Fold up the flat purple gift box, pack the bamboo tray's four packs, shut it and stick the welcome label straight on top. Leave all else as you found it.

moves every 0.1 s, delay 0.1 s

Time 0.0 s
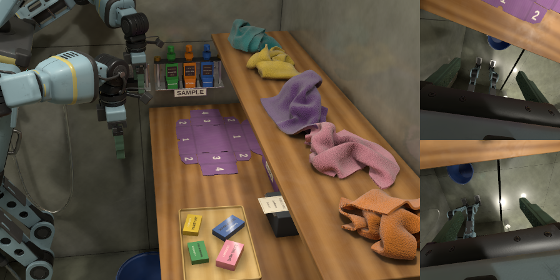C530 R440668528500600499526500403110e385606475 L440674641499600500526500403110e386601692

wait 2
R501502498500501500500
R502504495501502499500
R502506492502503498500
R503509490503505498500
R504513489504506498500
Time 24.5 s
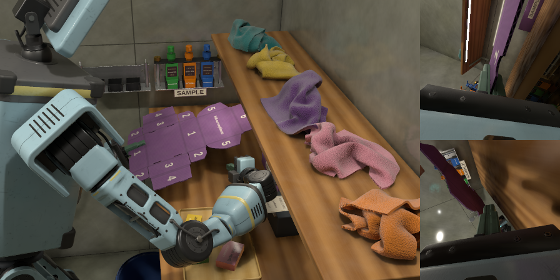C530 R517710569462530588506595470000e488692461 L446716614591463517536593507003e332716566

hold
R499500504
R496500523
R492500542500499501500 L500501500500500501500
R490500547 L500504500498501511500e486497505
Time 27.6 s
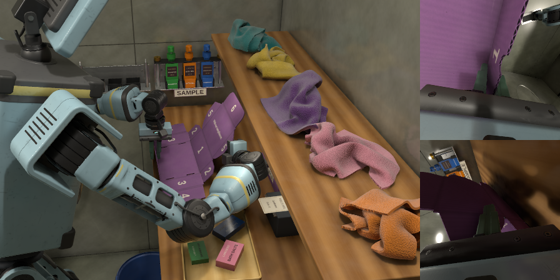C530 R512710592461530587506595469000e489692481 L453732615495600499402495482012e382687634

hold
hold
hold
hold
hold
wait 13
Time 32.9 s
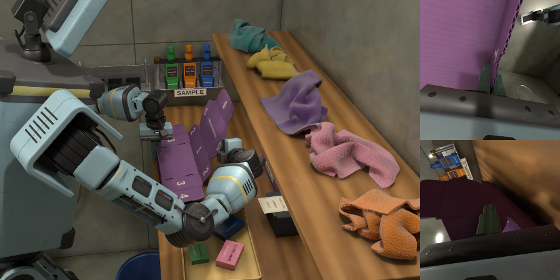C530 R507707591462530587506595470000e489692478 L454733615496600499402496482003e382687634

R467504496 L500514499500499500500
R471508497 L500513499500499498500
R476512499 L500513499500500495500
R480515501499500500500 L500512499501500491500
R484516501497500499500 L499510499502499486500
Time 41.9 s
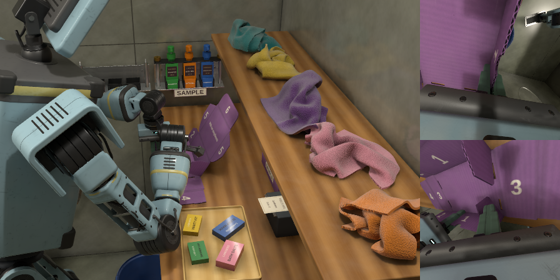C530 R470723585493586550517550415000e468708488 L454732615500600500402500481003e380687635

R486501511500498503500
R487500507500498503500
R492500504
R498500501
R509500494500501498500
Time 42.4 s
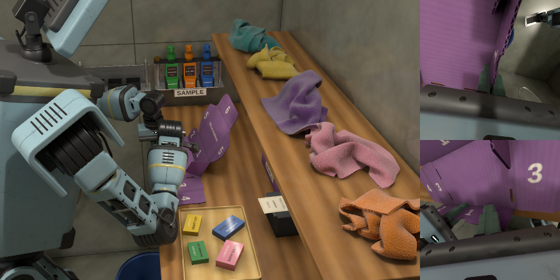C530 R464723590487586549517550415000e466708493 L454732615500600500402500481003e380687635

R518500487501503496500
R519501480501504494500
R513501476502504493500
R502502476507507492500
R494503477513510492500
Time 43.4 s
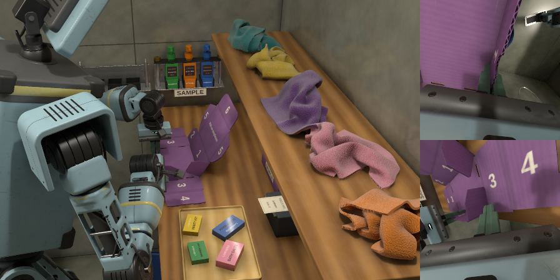C530 R464725570521567571511571430000e451715459 L453732615500600500402500481003e380687635

R485511486515510491500e443497468
R490508491509506494500
R496502497503502498500
R501500501
hold
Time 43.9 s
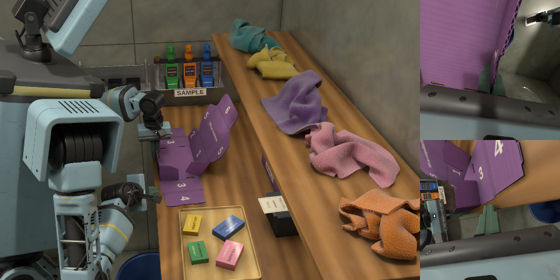C530 R458729565538548579511583445000e430714445 L453732615500600500402500481003e380687635

R500501500500500500500
R500500500
L500501500497500499500
L500499500493500498500
L500496500489500498500
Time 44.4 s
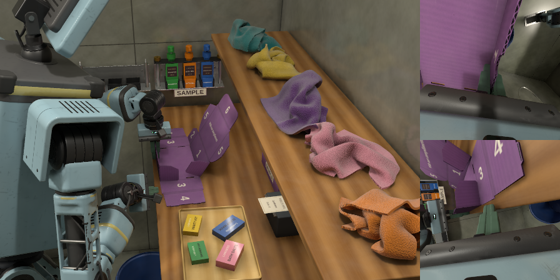C530 R458729565538548579511583445000e429714445 L453732615500600499402500481003e380687635

L500496500487500498500
R506500503 L500497501489500498500
R515500509501500500500 L500500501493500498500
R521500513
R522500513501499500500
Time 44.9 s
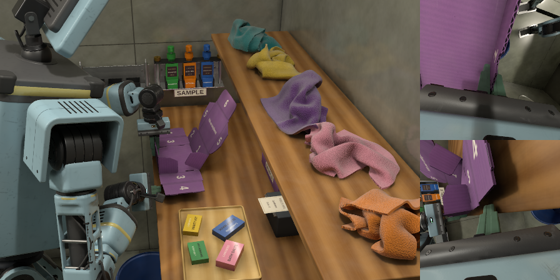C530 R461728566538547580511583446000e432715447 L453730615503599485402500482003e377687636

R519498509501498499500 L500504500500500500500
R515495501500495497500e529494496 L499506498503501501500
R513490500500489495500 L499509497507502502500
R515484506501484492500 L498512499510502503500
R519481513502480489516 L498513501510502503500
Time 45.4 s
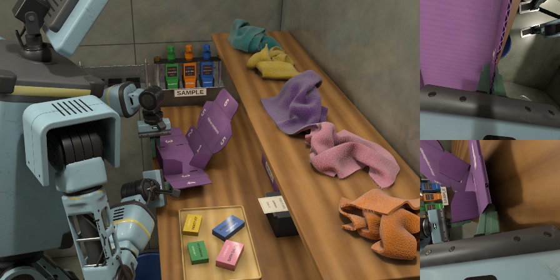C530 R469727570532545583519583447000e446713448 L454731615503599489402501480004e378687635

R520481518504477486500 L497512502507503503500
R521482520505476482538 L496512501
R521491518502476477500
R521493516500477475528
R518491512499478478500
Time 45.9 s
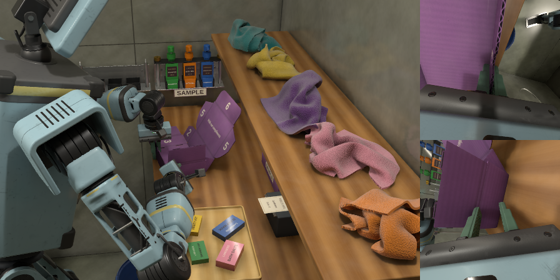C530 R479720578508536593562572467038e479697450 L454733615501600500402501480005e380687635

R515488511499480484519e546450517
R514489509499484490500
R512491508500488494500
R508495504
hold
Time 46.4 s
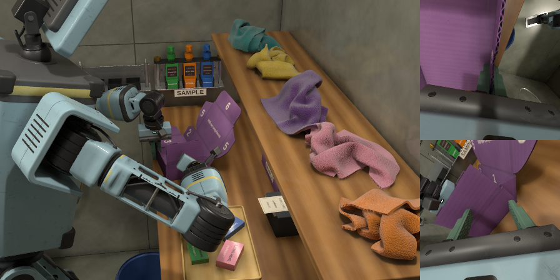C530 R487715583487537592585551491071e502672459 L454733615501600499402501480005e380687635

R500501500
L498509500
hold
Re498505499
Re495509497
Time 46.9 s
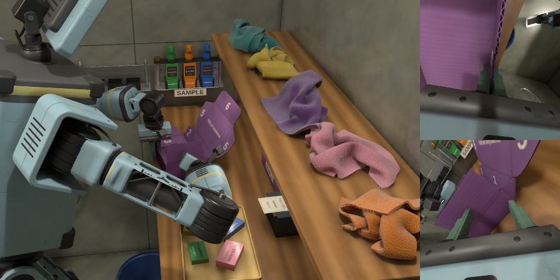C530 R488715583486537592586551492071e503670460 L454733615501600499402501480005e380687635

Re494511497
Re493512497
Re492514496
Re490517496
Re488519496
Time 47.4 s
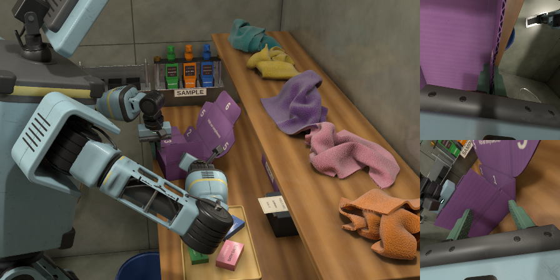C530 R488715583487537592586551492071e499676458 L454733615501600499402501480005e380687635

R500501500e486520496
Re483522497
Re481524498
Re480524499
Re478525501
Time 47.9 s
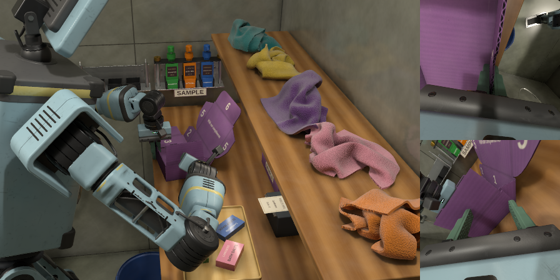C530 R488715583487537592586551492071e491687456 L454733615501600499402501480005e380687635

R501501500e480522502
R501501500500500501500e489512501
hold
R501500502500500500500
hold
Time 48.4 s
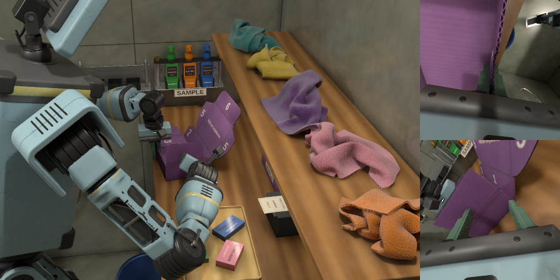C530 R488715583486537592586551492071e484695456 L454733615501600499402501480005e380687635

hold
hold
R513501510500493496514
R526500519501486493500
R531498521502485492500
R520499516502489496500
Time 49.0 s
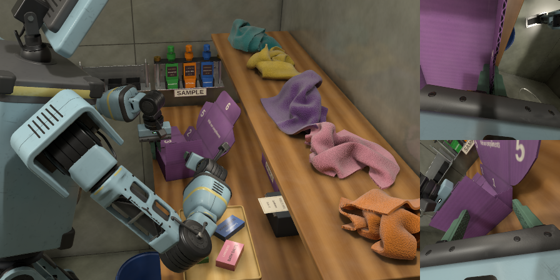C530 R493715587479538590589546501085e488692462 L454733615501600499402501480005e380687635

R510500513502492500500
R502501511502490502500
R497500510503488504487
R489501503501495508500
R482502496497506511481
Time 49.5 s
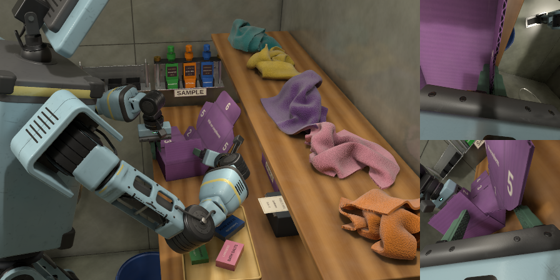C530 R499714593460533585586545523083e489693476 L454733615501600499402501480005e380687635

R479504492495512513500
R479505493496514512506
R485505497498514505500
R490505501498512499500e503495485
R493505502498511496500e508490489 L500509500501501501500
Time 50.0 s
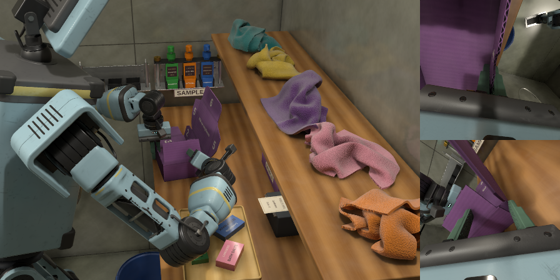C530 R491715589471530591579561505069e486695465 L454733615501600499402501480004e380687635

R493505502499510495500
R493505501499509494500
R493507502497509493500e479520499
R494508503495510491500e466532504
R496510503494511490500e460534509
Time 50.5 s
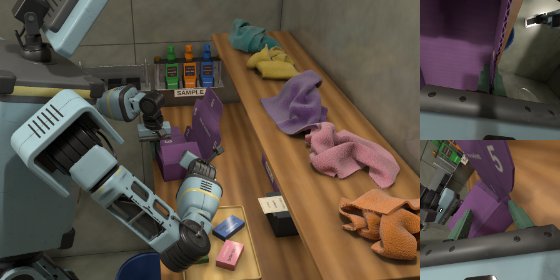C530 R488716590491533594584553489070e485696462 L454733615501600499402500480004e380687635

R499513504492510489500e462530514
R500515505487509487500
R501517503483512490497
R501518499480521497500
R500520495478531505489
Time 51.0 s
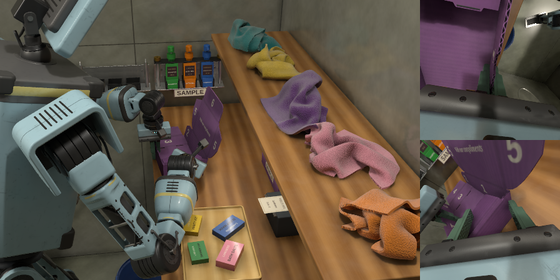C530 R487718592516547587588533466069e468709470 L454733615501600499402501480004e380687635

R496521494476536512500
R494524493475540516491
R488527494475543517500
R487530493477538514491
R490533491480521506500
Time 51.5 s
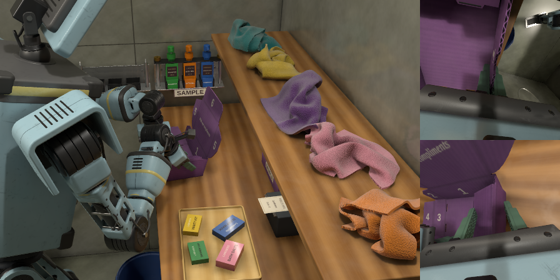C530 R484719591545577546539529413054e446714499 L454733615501600499402501480004e380687635

R495536487480507501490
R503500501502498501490 L502501501500500500500
R502501502503499502490
R502502501497501499490
R501504501495501499490
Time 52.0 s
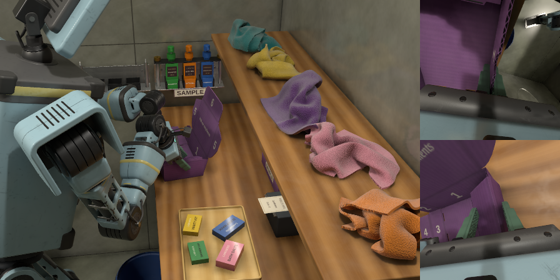C530 R482719591547581535523527406046e441713506 L454733615500600499402500478004e380688635

R501504501497501500490
R501505501498501500490 L501501498
hold
hold
R512505502506481497524 L501504498500500500500
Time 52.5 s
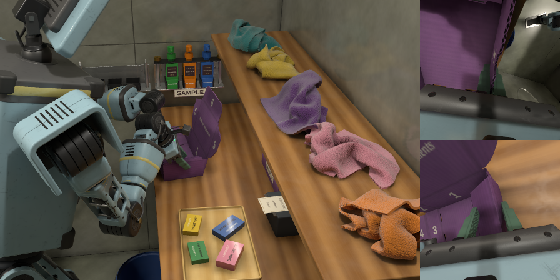C530 R482719591548582532522524405045e442712508 L454733616501600500403501478003e380688635

R523506503513461495540e536509447 L501506498500497500500
R526506501517457491534e543505436 L501508497500497501500
R521500501520462488527e539498437 L500509497
R514497502522468488500e535493445
R510495503521474490493
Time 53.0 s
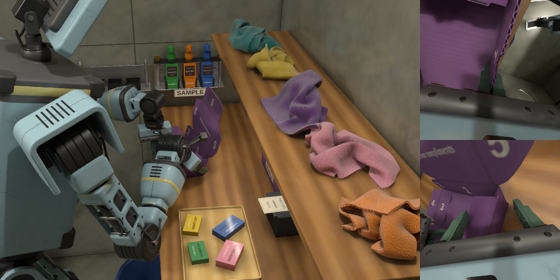C530 R490720592527565572573535441093e457713484 L454733616501600500404501474003e380688634

R506497504517477494500
R502498505511479499500
R500499504506483502487
R496500501502494504500
R492504498497503503500
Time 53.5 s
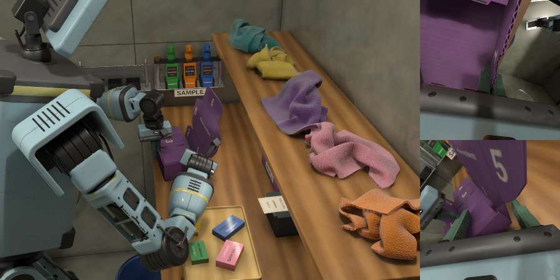C530 R491718595496542591591540486074e475704471 L454733616501600500404501473003e380688634

R491509499491506497500
R493513501486505491500
R494515501481501492500
R495517500478498495496
R496518499479497496500
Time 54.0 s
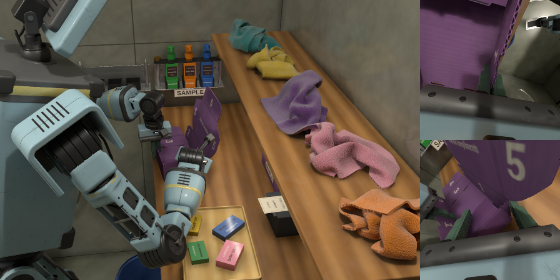C530 R490721595505557582592529474074e473706476 L454733616501600500403501474003e380688634

R496518497482497496500
R496518497487497497500
hold
hold
hold
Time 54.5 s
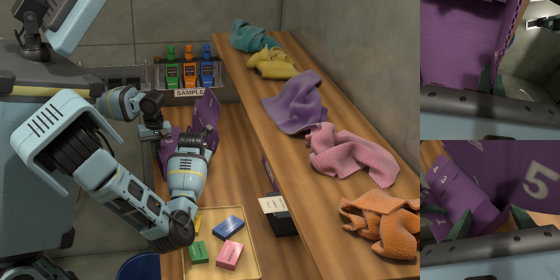C530 R490722595505572570593521471073e478702483 L454733616501600500403501474003e380688634

hold
hold
hold
hold
hold
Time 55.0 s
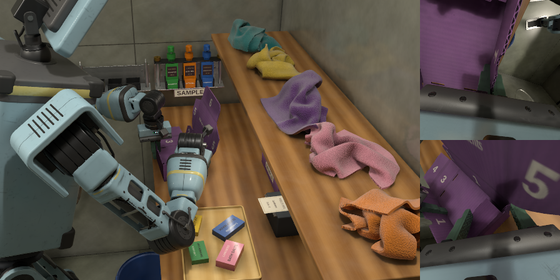C530 R490722595506572570594520471072e478702483 L454733616501600500403501474003e380688634

hold
hold
hold
R496506500511498505504
R496495501525498512500
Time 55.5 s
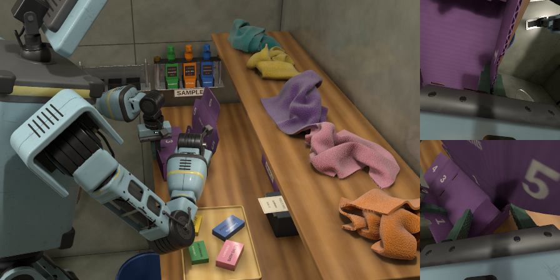C530 R490722595506572569594520471072e477702483 L454733616501600500403501474003e380688634

R496488500526496516500
R498484498520494514496
R498489498513497508500e503496486
R498496499506501501500
R498499500
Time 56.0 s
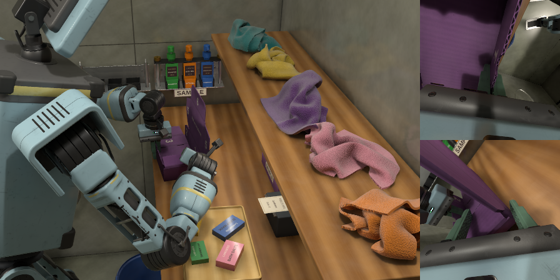C530 R489717594488541591587548490074e475705471 L454733616501600500403501474003e380688634

hold
R499501500500500500500
hold
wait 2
R498506502497503495500
R498510503494506489500
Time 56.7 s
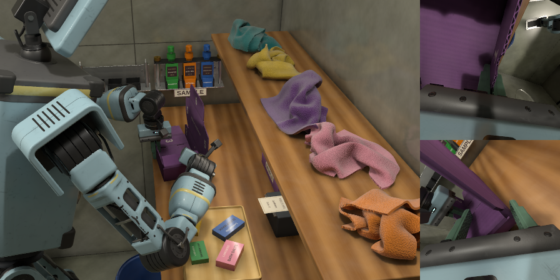C530 R488717594490539591587547489074e474705470 L454733616501600500403501474003e380688634

R497512503489506488500
R496512502485504490500 L501509499500499500500
R497513501482501493500 L501509499
R498515500480499495497
R498516498480498496500
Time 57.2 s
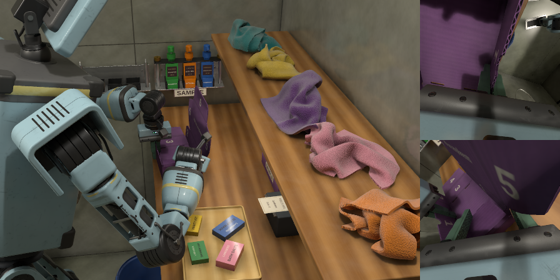C530 R488720596505557582593526476074e472706477 L454733615501600500403500475003e380687634

R498514497483497497500
R498509499489498498500
hold
hold
hold
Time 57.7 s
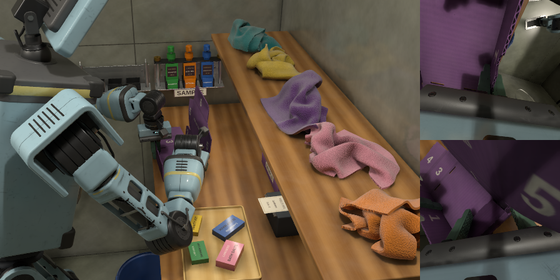C530 R488725595507574567595515473072e476703484 L454733615501600500403500475003e380688634

hold
R499502501
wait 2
R500505497495509501494
R500508494490519502478
R497509493489531502500
R491509495491541503488
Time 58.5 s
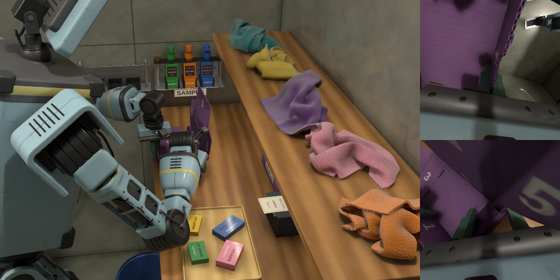C530 R490726593519579558588512455053e474704486 L453733615500600499403500476003e380687634

R487507497495541503500
R483506500499536504500
R481505503501534505500
R479504505501531505494
R480503507501519507500
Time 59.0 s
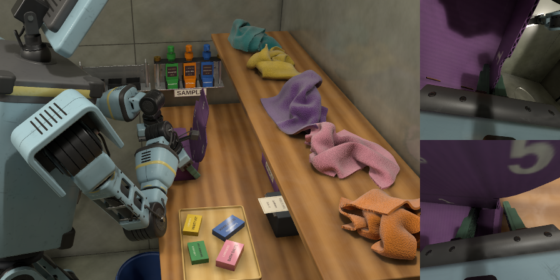C530 R488728589549583528537509408049e459709501 L452733616498600500403498476005e380687635

R486503507500506507483
R494505501494500504500
R495507499489498501490
R499507496491498500490
R502507494497499501490
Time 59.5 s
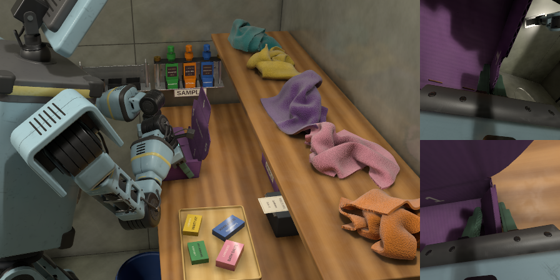C530 R485729589549586512526499403033e454707509 L453733616499600500403499475004e380687635

R503506494499500502490
R503506495499500500490
R502505497500499495490
R503506497501499490500
R503511497501499490500
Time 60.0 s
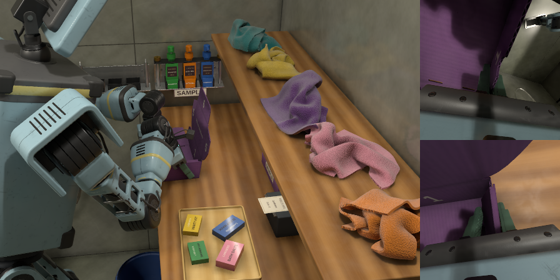C530 R486730588551585513527499404030e455707508 L453733616500600500403500475004e380687634

R503517497
R503518497
R503517497
hold
R503517497501499493490
